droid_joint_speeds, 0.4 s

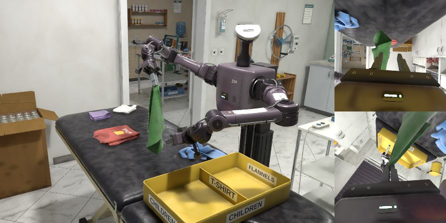R joints 120 49 -94 92 -57 43 37, 549 -79 1243, 15 74 -65, -81 -29 -52, 3. L joints 87 56 -91 83 -41 47 49, 585 140 1036, 8 -88 -47, 100 7 5, 40. Torso joints 721. Base. Camera 1244 1192 1576, -49 -82 -31, -86 51 2

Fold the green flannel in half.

[0.00, 0.00, 0.00, 0.00, 0.00, 0.00, 0.00, 1.00, 0.00, 0.00, 0.00, 0.00, 0.00, 0.00, 0.00, 0.63, 0.000, 0.000, 0.000, 0.000]
